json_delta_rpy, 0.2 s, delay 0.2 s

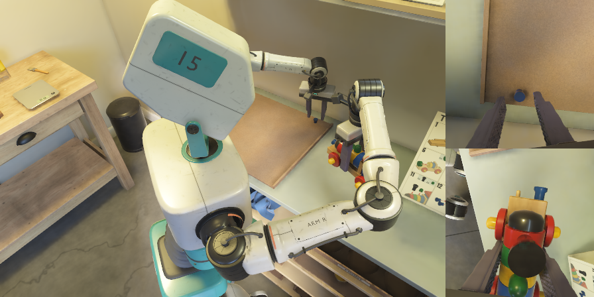R 499 -36 204, 0 -1 -100, 99 17 0, 52. L 617 357 49, 12 12 -99, -71 71 0, 45. Base. Camera -5 -581 987, 15 69 -70, 94 -32 -12

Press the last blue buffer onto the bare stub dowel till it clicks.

{"right": {"grip": 0.32}, "left": {"position": {"x": 0.2, "y": -0.2, "z": -7.0}}}
